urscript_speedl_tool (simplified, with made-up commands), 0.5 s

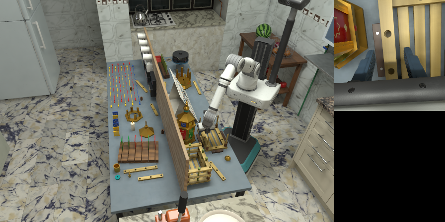R 265 1290 1304, -5 95 30, 98 0 18, 46. Base. Camera 1369, 0 64 77, 100 0 0

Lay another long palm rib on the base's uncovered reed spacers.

speedl(in_tool([0.128, 0.071, -0.100, 0.00, 0.00, 0.00]), a=5)
rq_move(148)
set_base([0.000, 0.000, 0.000])
